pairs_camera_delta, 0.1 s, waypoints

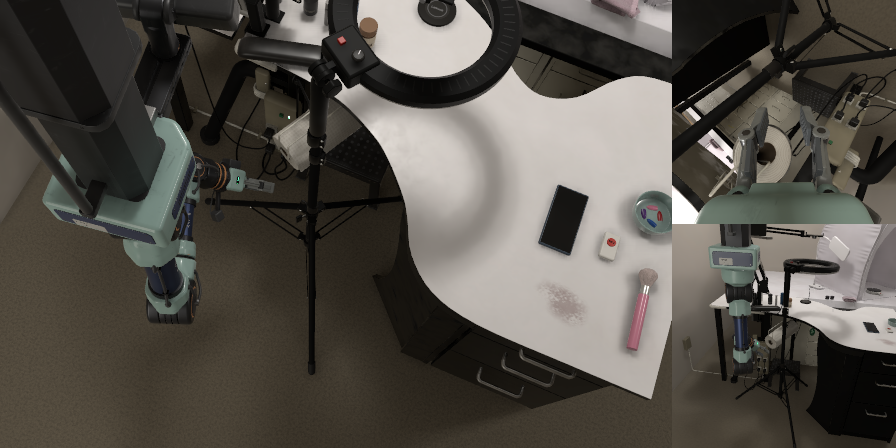R -186 -95 1811, 66 12 74, -73 -13 67, 41. Base. Camera 2230, 6 -33 -94

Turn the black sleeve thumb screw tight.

position x=-2 y=+14 z=+40 | base forward=+0 left=+0 turn_left=+0.0
